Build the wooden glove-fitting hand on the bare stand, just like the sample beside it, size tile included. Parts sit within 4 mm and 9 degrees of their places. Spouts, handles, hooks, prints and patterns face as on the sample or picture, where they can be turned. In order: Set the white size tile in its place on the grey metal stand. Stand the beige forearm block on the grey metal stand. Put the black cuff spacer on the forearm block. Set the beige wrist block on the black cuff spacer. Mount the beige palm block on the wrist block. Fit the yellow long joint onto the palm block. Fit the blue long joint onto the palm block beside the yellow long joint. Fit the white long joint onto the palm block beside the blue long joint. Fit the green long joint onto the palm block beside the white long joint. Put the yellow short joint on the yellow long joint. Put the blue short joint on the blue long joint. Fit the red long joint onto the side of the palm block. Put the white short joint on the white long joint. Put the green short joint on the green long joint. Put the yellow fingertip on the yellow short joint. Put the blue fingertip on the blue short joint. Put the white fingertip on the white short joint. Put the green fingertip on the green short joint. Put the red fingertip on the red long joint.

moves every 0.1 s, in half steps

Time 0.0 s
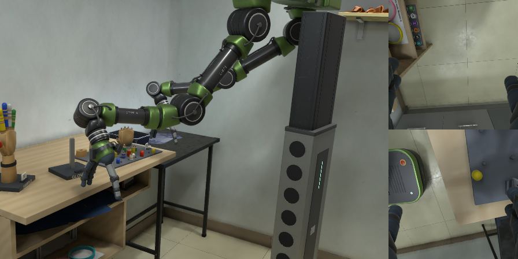C513 R472619705500600500421500561126t500425646i512574647m488574647e542542707 L436618534500600500579500439126t500575645i512426647m488426647e499561584

R504498500 L503498501
R496490502499504503500 L498498510496500502500
R484480503499508507500 L488498527491502504500
R466464506496516517500 L473498555482504508500
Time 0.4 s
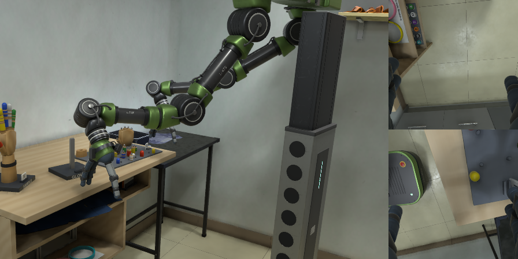C513 R470618705499600500422499563126t500425646i512574647m488574647e541541707 L435619536499600498579499439126t500575645i512426647m488426647e499561585

R448446511495526524500 L458498585471506514500
R442426516493534529500 L450494612465508519500
R442408522489538531500 L448490628460510523500
R453398528486540530500 L453484635462510527500
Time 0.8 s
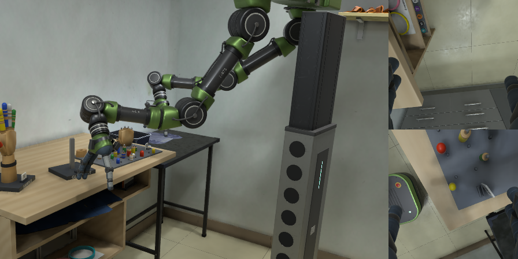C513 R461607708484599497435491575126t500425646i512574647m488574647e544544709 L427618552490597480577495436126t500575645i512426647m488426647e502566596

R468392533485542530500 L460478636463512531500
R491394541485542530500 L470474634465512534500
R518402549485544530500 L478468633466512538500
R553422558486542530500 L487464634469512539500
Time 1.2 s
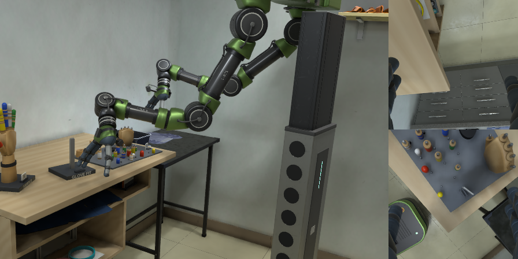C513 R458592714468595495455489589126t500425646i512574647m488574647e550551713 L421614572471588463573496432126t500575645i512426647m488426647e510571607

R586448566490542528500 L493458633471512540500
R613480567495540524500 L501454630476514541500
R631508564500536520500 L507450625479514542500
R640530558505530513500 L513454607483512537500
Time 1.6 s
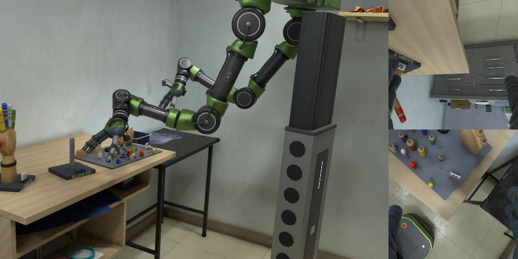C513 R474588724455590501476487596126t500425646i512574647m488574647e569565714 L420607592451574455569502428126t500575645i512426647m488426647e519575615

R643546550509526507500 L515462587487510531500
R642554542512522503500 L512474558492506523500
R641560536515518500500 L507484532
R642560529516516497500 L504492514499502507500
